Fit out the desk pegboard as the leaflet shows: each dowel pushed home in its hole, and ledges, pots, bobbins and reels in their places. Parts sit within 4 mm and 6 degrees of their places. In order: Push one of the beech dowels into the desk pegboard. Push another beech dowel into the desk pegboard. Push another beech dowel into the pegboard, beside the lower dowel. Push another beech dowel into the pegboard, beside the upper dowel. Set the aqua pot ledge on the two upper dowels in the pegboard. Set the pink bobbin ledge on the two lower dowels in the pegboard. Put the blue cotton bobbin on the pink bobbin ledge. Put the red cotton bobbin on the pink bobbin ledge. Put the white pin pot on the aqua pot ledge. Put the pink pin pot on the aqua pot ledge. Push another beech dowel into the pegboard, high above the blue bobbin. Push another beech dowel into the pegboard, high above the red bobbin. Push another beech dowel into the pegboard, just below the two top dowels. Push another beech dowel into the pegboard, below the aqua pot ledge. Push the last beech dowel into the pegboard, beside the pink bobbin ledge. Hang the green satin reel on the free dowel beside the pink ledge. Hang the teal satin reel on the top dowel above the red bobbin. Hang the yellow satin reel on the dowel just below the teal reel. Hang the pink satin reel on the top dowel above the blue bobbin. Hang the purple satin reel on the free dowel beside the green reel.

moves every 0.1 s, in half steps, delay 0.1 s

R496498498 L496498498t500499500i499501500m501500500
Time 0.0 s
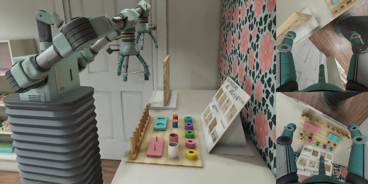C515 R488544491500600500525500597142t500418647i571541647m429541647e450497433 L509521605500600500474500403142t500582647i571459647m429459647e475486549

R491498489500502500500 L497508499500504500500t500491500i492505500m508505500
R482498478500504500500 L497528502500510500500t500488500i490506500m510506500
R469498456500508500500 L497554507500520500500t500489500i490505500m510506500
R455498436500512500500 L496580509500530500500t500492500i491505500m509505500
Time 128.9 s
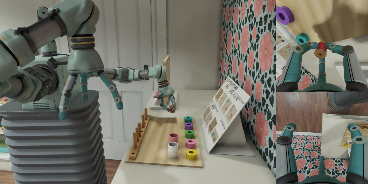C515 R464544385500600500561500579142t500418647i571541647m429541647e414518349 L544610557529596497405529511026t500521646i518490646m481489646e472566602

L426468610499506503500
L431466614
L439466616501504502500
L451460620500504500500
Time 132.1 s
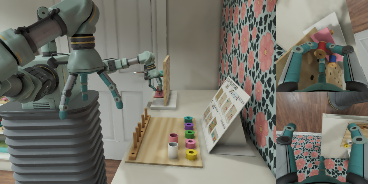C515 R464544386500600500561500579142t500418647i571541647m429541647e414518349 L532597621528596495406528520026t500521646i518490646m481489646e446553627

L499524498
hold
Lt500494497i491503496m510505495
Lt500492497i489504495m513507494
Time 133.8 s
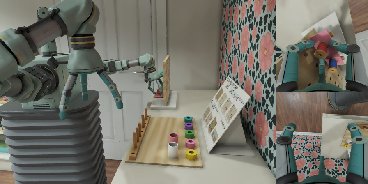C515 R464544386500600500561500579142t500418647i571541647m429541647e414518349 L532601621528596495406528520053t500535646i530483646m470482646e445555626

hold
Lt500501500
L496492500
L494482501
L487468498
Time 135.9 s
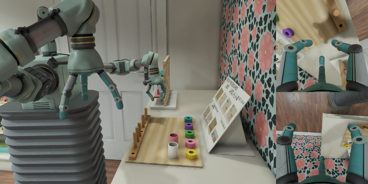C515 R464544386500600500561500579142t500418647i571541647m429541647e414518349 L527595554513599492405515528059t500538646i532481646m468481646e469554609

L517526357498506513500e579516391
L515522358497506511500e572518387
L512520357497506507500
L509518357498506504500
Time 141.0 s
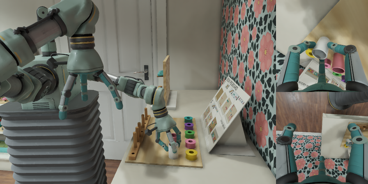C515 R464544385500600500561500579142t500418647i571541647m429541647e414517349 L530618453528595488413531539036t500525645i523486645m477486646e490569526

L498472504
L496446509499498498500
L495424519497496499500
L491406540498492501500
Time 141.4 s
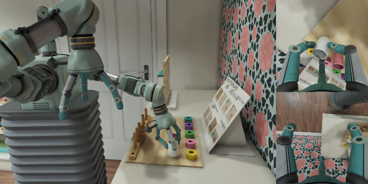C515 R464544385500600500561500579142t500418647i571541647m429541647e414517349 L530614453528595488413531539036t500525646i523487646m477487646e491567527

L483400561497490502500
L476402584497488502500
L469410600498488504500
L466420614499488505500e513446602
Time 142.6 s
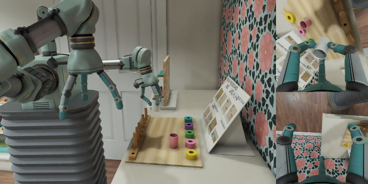C515 R464544385500600500561500579142t500418647i571541647m429541647e414517349 L516581504524597490406526522036t500525646i523487646m477487646e493542574

L461472640501492506500e438482619
L464474638501492506500e429488615
L468474633502492503500e426486605
L472476617502494503500e432492588
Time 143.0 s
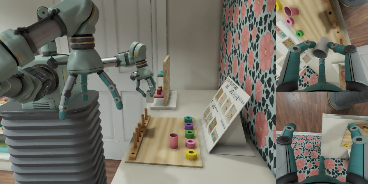C515 R464544385500600500561500579142t500418647i571541647m429541647e414518349 L510577526522597491404523518036t500525646i523487646m477487646e483538595

L478480595
L485488560501498502500
L493494530501498502500
hold
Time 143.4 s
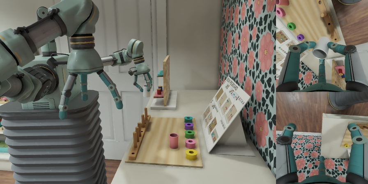C515 R464544386500600500561500579142t500418647i571541647m429541647e414518349 L507574541521597492404522516036t500525646i523487646m477487646e473537608

hold
hold
hold
B500503499
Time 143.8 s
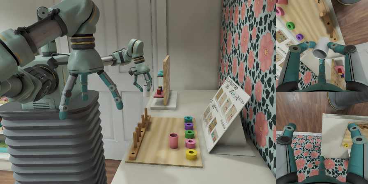C515 R464544385500600500561500579142t500418647i571541647m429541647e414518349 L507574541520598493404521516036t500525646i523487646m477487646e472537609

B501513495
B502527489
B504540483
B505551479
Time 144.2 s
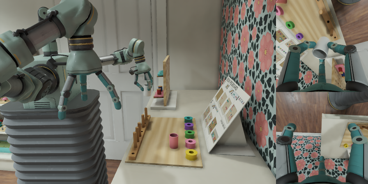C515 R463544387500600501562499578142t500418647i571541647m429541647e413517354 L508574543520598493404521518036t500525646i523487646m477487646e474537613

B506558476
B506562475
B506562475
B505558476
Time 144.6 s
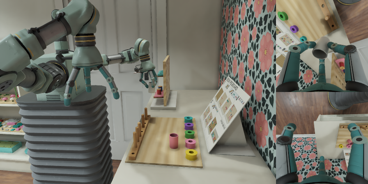C515 R460543409500600500567500574142t500418647i571541647m429541647e408517376 L516575561520598491405521523036t500525646i523487646m477487646e486537630

B504550478
B504540483
B503528489
B501514495
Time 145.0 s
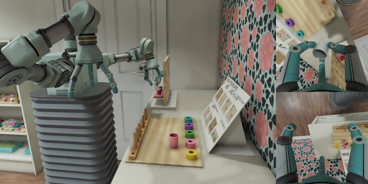C515 R458543428500600500572500569142t500418647i571541647m429541647e403518396 L523575575519598490407521530036t500525646i523487646m477487646e498537645

hold
Lt500490496i484508493
hold
hold
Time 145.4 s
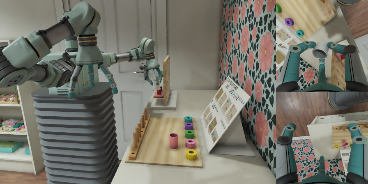C515 R457544427500600501573500569142t500418647i571541647m429541647e402518400 L524574575519598490407521530036t500525646i523486645m477487646e500537647

hold
hold
hold
L497496499
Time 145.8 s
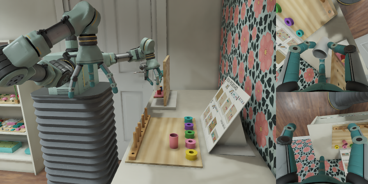C515 R458544429500600500572500569142t500418647i571541647m429541647e403517400 L524575576519598490407521530036t500525646i523486645m477487646e499537648

hold
hold
hold
hold
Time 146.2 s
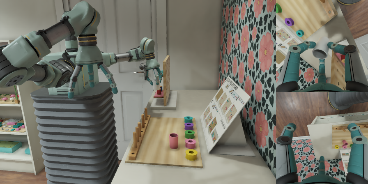C515 R458544428500600500572500569142t500418647i571541647m429541647e402518400 L524574575519598490407521530036t500525646i523486645m477487646e499537648

L498492527500498500500
L496486551499496498500
L494476587498494497500
L491470613
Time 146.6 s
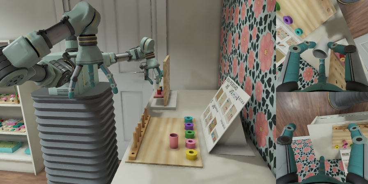C515 R458544428500600500572500569142t500418647i571541647m429541647e402518400 L524573580519598490407522529036t500525646i523486645m477487646e498536650

L491466632497494495500
L492466638497494495500m516507493
L496468640499494494500
L500470640500496493500
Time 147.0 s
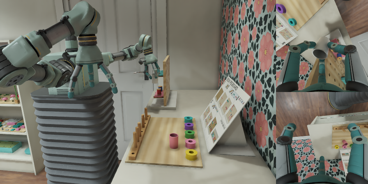C515 R458544428500600500572500569142t500418647i571541647m429541647e402518400 L523568600522597489407525526036t500525646i523486645m477487646e484536665

L507472640501496495500
L512474640503496493500
L519478640504494495500
L525480639504494495500
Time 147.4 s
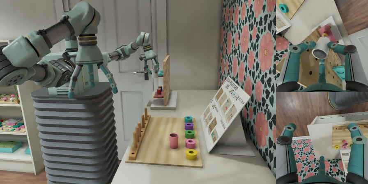C515 R458544428500600500572500569142t500418647i571541647m429541647e403518400 L525564623526596490407528524036t500525646i523486645m477487646e468536676

L531484637505494497500
L536488637505496497500
L539492635505496497500
L543496633503496498500
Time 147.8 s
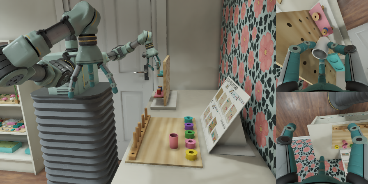C515 R458544428500600500572500569142t500418647i571541647m429541647e403518400 L531562646528596492407529522036t500525646i523486645m477487646e459536680

L545500629
L545502622502496499500
L539504603
L530504580502496499500
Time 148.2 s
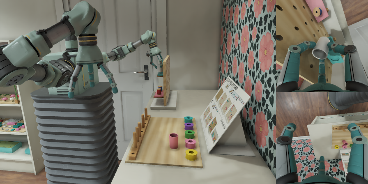C515 R458544428500600500572500569142t500418647i571541647m429541647e403518400 L539562667528596493406529520036t500525646i523486645m477487646e459536680

L519502547
hold
hold
L497496499
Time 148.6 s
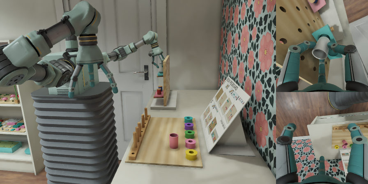C515 R458544429500600500572500569142t500418647i571541647m429541647e403518400 L543563675528596494406529519036t500525646i523486645m477487646e462536678

hold
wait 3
L498496497
hold
hold
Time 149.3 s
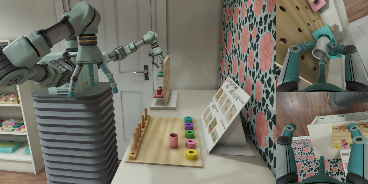C515 R458544429500600500572500569142t500418647i571541647m429541647e403518400 L543563675529596494406529519036t500525646i523486645m477487646e462536679

L499496498
L499496498
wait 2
L497502499498500497500
L497506499496500493500
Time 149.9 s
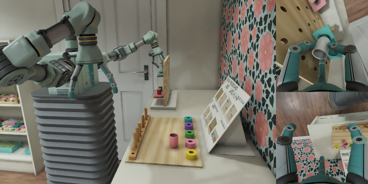C515 R458544428500600500572500569142t500418647i571541647m429541647e403518400 L543563674529596494406529519036t500525646i523486645m477487646e462536678

L496512500498500492500
L496514500498500492500
L496516498
L497518499
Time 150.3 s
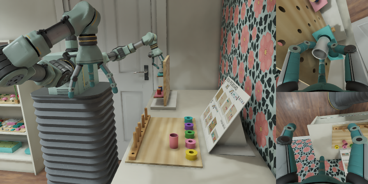C515 R458544429500600500572500569142t500418647i571541647m429541647e403518400 L543565674533594493408533519036t500525646i523486645m477487646e459537680

L499516498
L499512498
L499506498
hold
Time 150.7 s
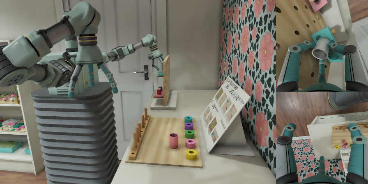C515 R458544428500600500572500569142t500418647i571541647m429541647e403518400 L543568674533594492408534518036t500525646i523487645m477487645e458537680

hold
hold
L497492499
L497482499499500503500
L497472499500500504500
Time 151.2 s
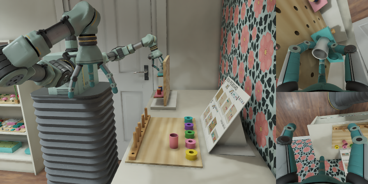C515 R458544428500600500572500569142t500418647i571541647m429541647e403518400 L543568674533594493408534518036t500525646i523487645m477487645e457537680

L496466500499500505500
L495474499
hold
hold
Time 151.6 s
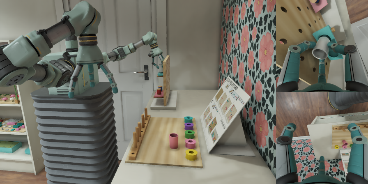C515 R458544428500600500572500569142t500418647i571541647m429541647e403518400 L543564674531595492407532518036t500525646i523487645m477487645e460537679

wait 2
L498500501502500499500
L497504499
L497510499
L497512499501500497500
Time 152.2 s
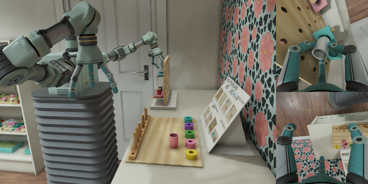C515 R458544429500600500572500569142t500418647i571541647m429541647e403518400 L543564674531595492407532518036t500525646i523487645m477487645e460537679

L498514501
L498514501
L500514500
L499512498
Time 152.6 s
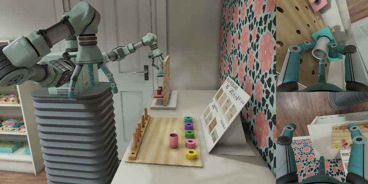C515 R458544428500600500572500569142t500418647i571541647m429541647e403518400 L543566674532594493407533518036t500525646i523487645m477487645e459537680

L499508498
hold
hold
hold
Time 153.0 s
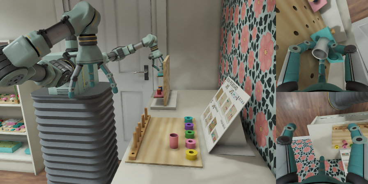C515 R458544428500600500572500569142t500418647i571541647m429541647e403518400 L543568674532594493407533518036t500525646i523487645m477487645e458537680

Lt500495498i492504497m508504497
Lt500501500i499500500m501500500
L497496499t500501500i501499500m499499500
Lt500502500i502499500m498499500
Lt500503500i503498500m497498500
Lt500509500i507496500m493496500
Lm493496501
Lt500507501i505497501
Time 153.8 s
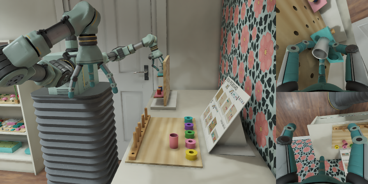C515 R458544428500600500572500569142t500418647i571541647m429541647e403518400 L543568674532594493407533518047t500531646i528484646m473484646e458537680

hold
hold
L495492499
L493484500m499500500
L487470498
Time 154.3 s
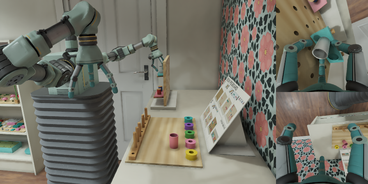C515 R458544428500600500572500569142t500418647i571541647m429541647e403518400 L543568674532594493407533518059t500538647i533481647m468481646e458537680

L479452496
L470444481
L461446458
L455458429500502500500
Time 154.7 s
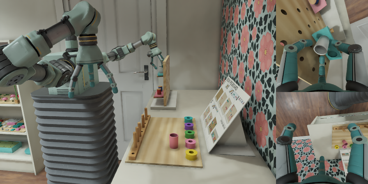C515 R458544429500600500572500569142t500418647i571541647m429541647e403518400 L541562674532594492407533518059t500538647i533481647m467481646e458536680

L451474403
L450492383501504502500
L454508369501504502500
L460520363502506503500
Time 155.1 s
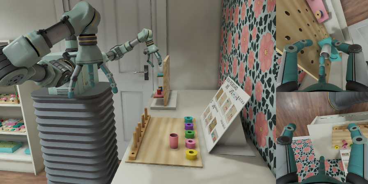C515 R458544428500600500572500569142t500418647i571541647m429541647e403518400 L533557660532594493408533519059t500538647i533481647m467481646e455535681

L468528361500506504500
L473536362
L477540362499504505500
L483544363500504504500
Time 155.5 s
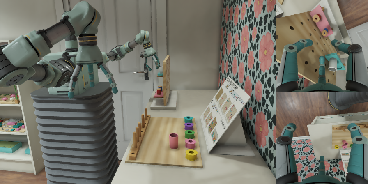C515 R458544428500600500572500569142t500418647i571541647m429541647e403518400 L528561641531595493408532522059t500538647i533481647m467481646e459536680

L485546362500506504500
L490546364500506504500
L492548362499506505500
L495546363
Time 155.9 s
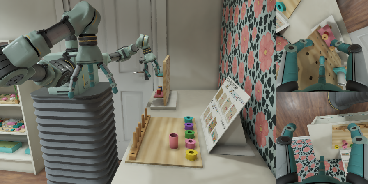C515 R458544428500600500572500569142t500418647i571541647m429541647e403518400 L525569616528596493407529525059t500538647i533481647m467481646e471538674

L497546364499506503500
L499546363498506501500
L502544363498506501500
L504544362498506501500
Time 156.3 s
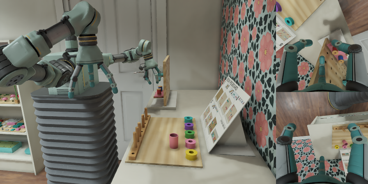C515 R458544428500600500572500569142t500418647i571541647m429541647e403518400 L525577593526596492408527527059t500538647i533481647m467481646e487541661

L506542363498506501500e588530386
L508540362497506499500e580534377
L508538362497506499500e571536378
L510534361496508498500e561534377
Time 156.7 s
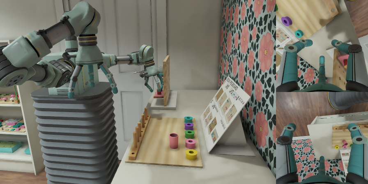C515 R458544428500600500572500569142t500418647i571541647m429541647e403518400 L525585571524597491408526530059t500538647i533481647m467481646e502545644

L511532363496508498500e553534370
L512530362496508498500e544536371
L514528361497506495500e535534369
L514528361497506495500e526536365
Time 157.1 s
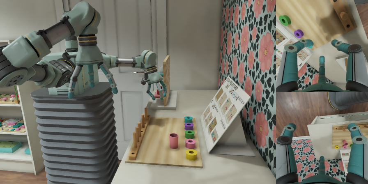C515 R458544428500600500572500569142t500418647i571541647m429541647e402518400 L527591548525596489410527533059t500538647i533481647m467481646e511550623

L515526362497508495500e517538369
L517524361496508498500e508538369
L517522361496508498500e499536363
L516522360498508497500e491532365
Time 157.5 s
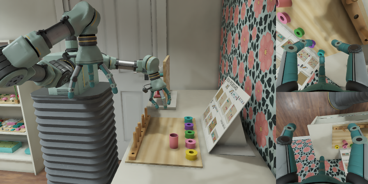C515 R458544428500600500572500569142t500418647i571541647m429541647e402518400 L530595527526596487411529536059t500538647i533481647m467481646e514555601

L514522361500508496500e483528359
L513522363500510496500
L513522366501510497500
L511522374501510497500
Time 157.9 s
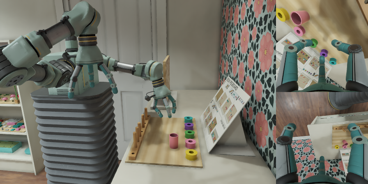C515 R458544428500600500572500569142t500418647i571541647m429541647e403517400 L533600501526595486414530541059t500538647i533481647m467481646e512559578

L508522381501508497500
L505520396501508497500
L503516416501508497500
L501510443
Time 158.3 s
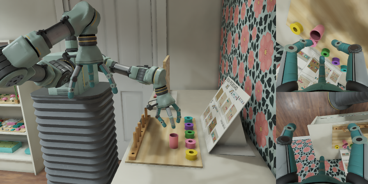C515 R458544428500600500572500569142t500418647i571541647m429541647e403517400 L534604481526595486416530545059t500538647i533481647m467481646e505560558

hold
L499500491
hold
hold
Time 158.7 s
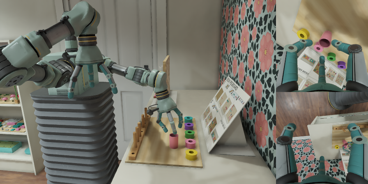C515 R458544428500600500572500569142t500418647i571541647m429541647e403517400 L534606473527595485417530547059t500538647i533481647m467481646e502559550

hold
hold
hold
L498496504
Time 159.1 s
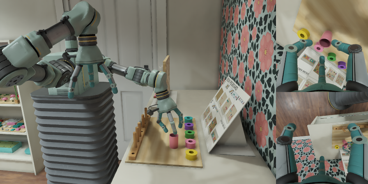C515 R458544428500600500572500569142t500418647i571541647m429541647e403517400 L534606473527595485417531547059t500538647i533481647m467481646e501559550

L497496507
hold
hold
hold
hold
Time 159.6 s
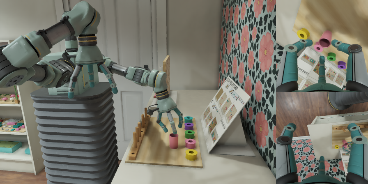C515 R458544428500600500572500569142t500418647i571541647m429541647e403517400 L534606473527595485417531547059t500538647i533481647m467481646e502559550

L498504504
L498510504
L499522505
L499530505
L498536504
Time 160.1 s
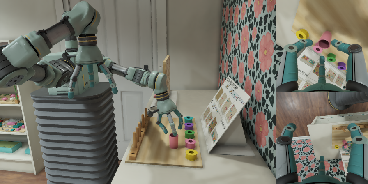C515 R458544428500600500572500569142t500418647i571541647m429541647e403517400 L534608473527595485417531547059t500538647i533481647m467481646e501561551

L498538504
L497538502
L497532502
L497520502
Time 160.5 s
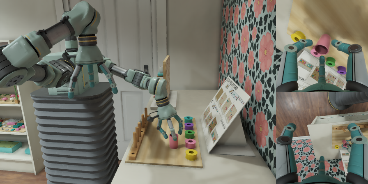C515 R458544428500600500572500569142t500418647i571541647m429541647e403517400 L534615474527595485417531547059t500538647i533481647m467481646e500564551

hold
hold
hold
hold
L499498503t500491500i493504500m507504500
